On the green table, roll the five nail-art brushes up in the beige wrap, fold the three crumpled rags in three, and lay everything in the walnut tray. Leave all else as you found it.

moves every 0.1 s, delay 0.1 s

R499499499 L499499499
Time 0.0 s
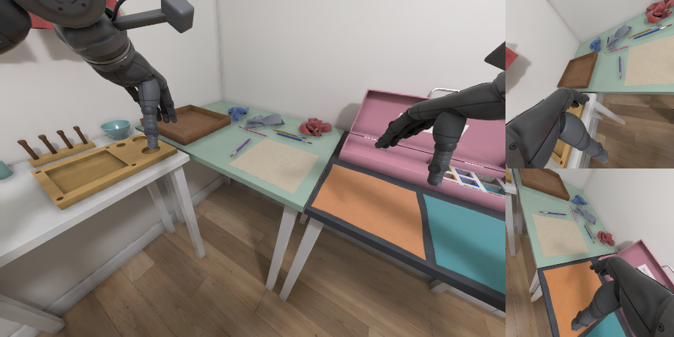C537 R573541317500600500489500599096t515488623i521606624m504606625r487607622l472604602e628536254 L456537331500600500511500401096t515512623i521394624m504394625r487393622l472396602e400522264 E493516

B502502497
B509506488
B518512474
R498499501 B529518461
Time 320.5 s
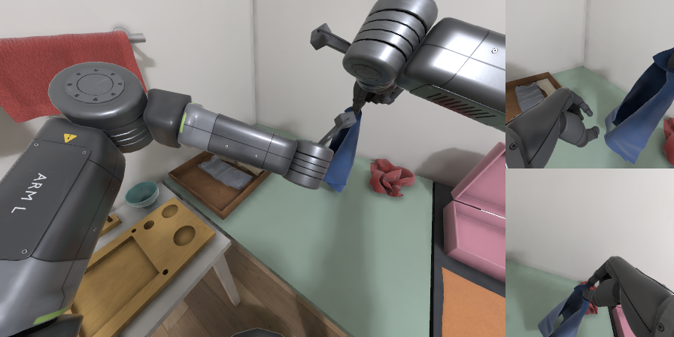C541 R562543352511592537574468560000t515540625i517554626m507545562r490543556l478542551e600530275 L540579347556574538550507414012t515472624i515434625m506456575r490460566l478461560e453525310 E512532

L509498497507489503500e526520503
L508496498507490502500e525518501
L507499498506491502500e523520501
L506498499505492502500e520517500
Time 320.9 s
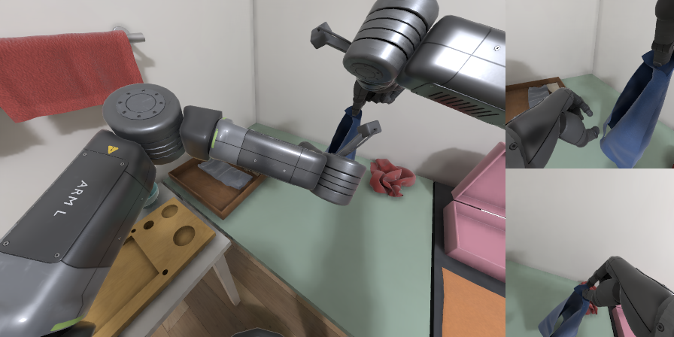C541 R562542351511592537574468559000t515540625i517554626m507545562r490543556l478542551e600529275 L543579347548572551560515422012t515472624i515434625m506456575r490460566l478461560e460530311 E512532

L505498500504493502500e516513499
L503498499
hold
hold
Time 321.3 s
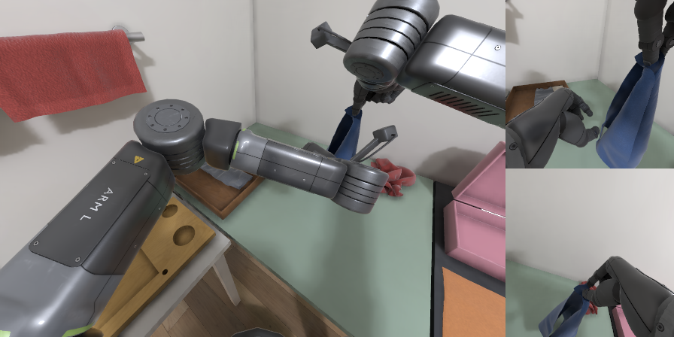C541 R562542351511592537574468560000t515540625i517554626m507545562r490543556l478542551e599529275 L545578347541570559567521429012t515472624i515434625m506456575r490460566l478461560e467535310 E512532

hold
hold
hold
hold
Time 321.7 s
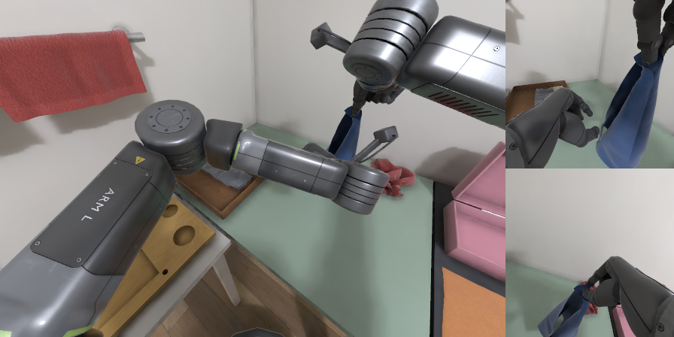C541 R561542351511592537574468560000t515540625i517554626m507545562r490543556l478542551e600529275 L545578347541570559567521429012t515472624i515434625m506456575r490460566l478461560e467536310 E512532

hold
L504500504e503509501
L508502508e506517502
L509505509e507520502
L507506507e506516501
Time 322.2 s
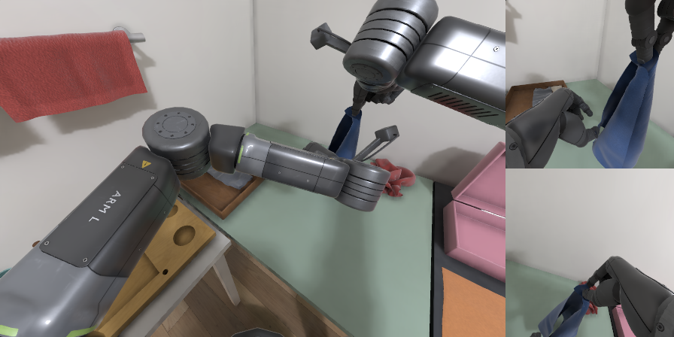C541 R562542351511592537574468560000t515540625i517554626m507545562r490543556l478542551e600529275 L547579349541570559567521429012t515472624i515434625m506456575r490460566l478461560e468538311 E512532

L505505505e504514501
L504505504e504514501
L502507503e503515501
L501509502e501515501
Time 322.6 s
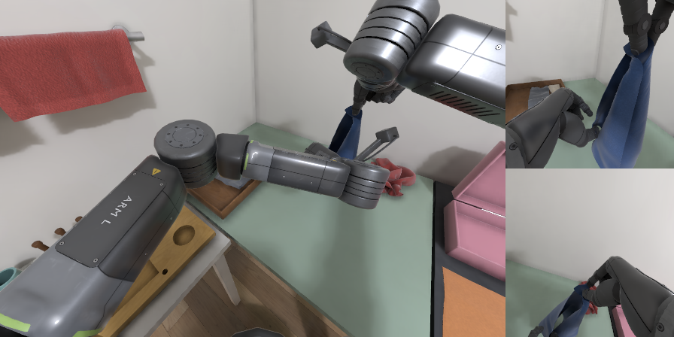C541 R561542351511592537574468560000t515540625i517554626m507545562r490543556l478542551e600529275 L550582351541570559567521429012t515472624i515434625m506456575r490460566l478461560e470545311 E512532

L500509500e501515501
L499510500e500516501
L499510499e500515501
L498510499e499515501
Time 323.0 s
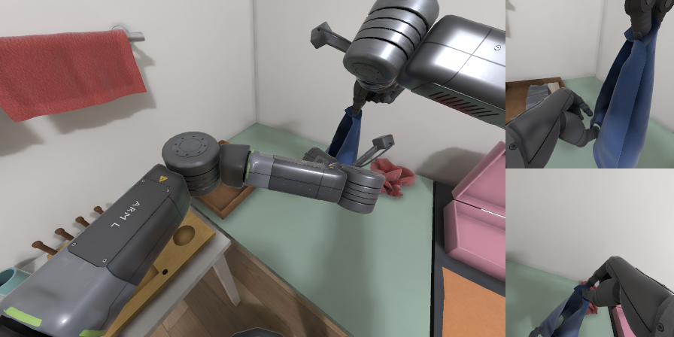C541 R561542351511592537574468560000t515540625i517554626m507545562r490543556l478542551e600529275 L550587352541570559567521429012t515472624i515434625m506456575r490460566l478461560e470551312 E512532

L498511499e499516501
L498509499e499515500
L498506499
hold
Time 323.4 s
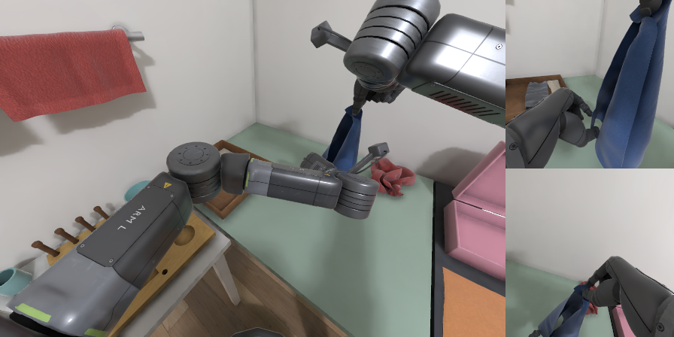C541 R561542351511592537574468560000t515540625i517554626m507545562r490543556l478542551e600529275 L550591352541570559567521429012t515472624i515434625m506456575r490460566l478461560e470556312 E512532

hold
hold
hold
hold
L498498499
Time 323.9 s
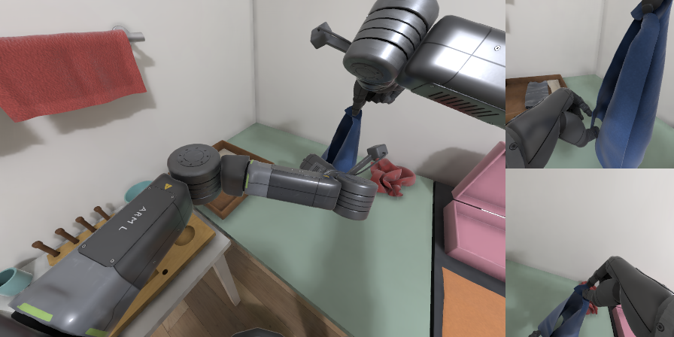C541 R561542351511592537574468560000t515540625i517554626m507545562r490543556l478542551e600529275 L550591352541570559567521429012t515472624i515434625m506456575r490460566l478461560e470557312 E512532

hold
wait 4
Lt500495500i500504500
hold
Lt500495500
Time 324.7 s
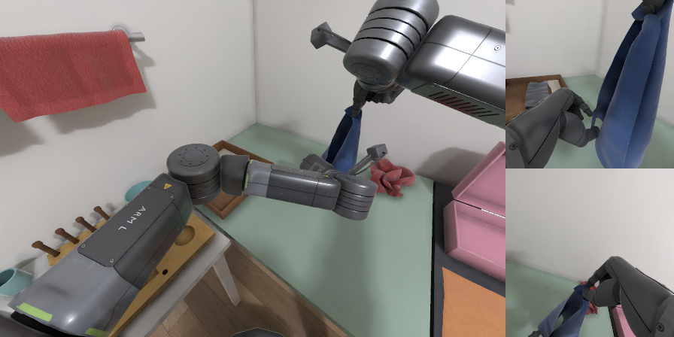C541 R561542351511592537574468560000t515540625i517554626m507545562r490543556l478542551e600529275 L549591352541569559567521429009t515470624i515436625m506456574r490460566l478461560e469556312 E512532

Lt500496500i500504500
Lt500496500i500504500
Lt500496500
Lt500496500i501504500
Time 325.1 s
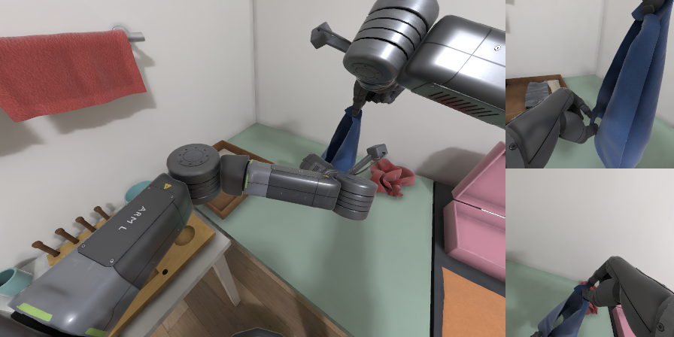C541 R561542351511592537574468560000t515540625i517554626m507545562r490543556l478542551e600529275 L549591352541570559567521429001t515465624i516441625m506456574r490460566l478461560e469556312 E512532

Lt500496500i501504500
Lt500496500i501504500
Lt500496500i500504500
Lt500496500i500504500
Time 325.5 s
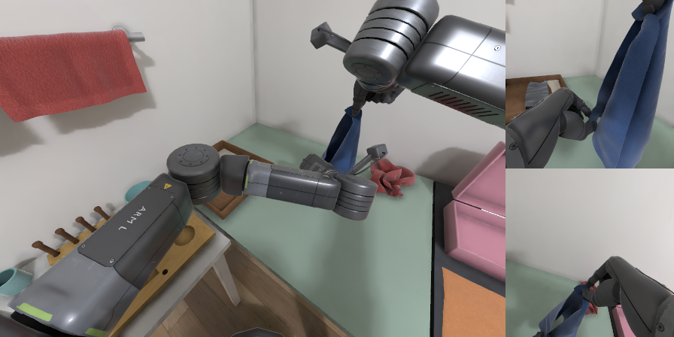C541 R561542351511592537574468560000t515540625i517554626m507545562r490543556l478542551e600529275 L549591352541570559567521429000t515460624i517445626m506456574r490460566l478461560e469556312 E512532

Lt500494500i500505500
Li501506499
Lt500492499i501508498
Lt501491497i502509497m500500499r500500499l500500499
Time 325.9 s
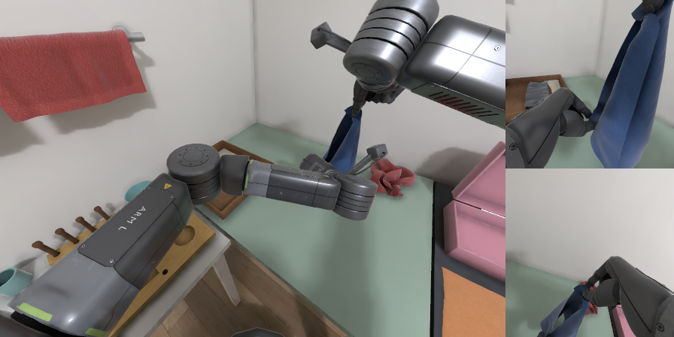C541 R561542351511592537574468560000t515540625i517554626m507545562r490543556l478542551e600529275 L549591352541570559567521429000t515461626i516445627m506456574r490460566l478461560e469556312 E512532

Lt502483494i503518494m500500497r500500497l501500497
Lt503473489i505527488
Lt503472489i505528487m500500497r500500497l501499497
Lm500500497r500500497l501500497
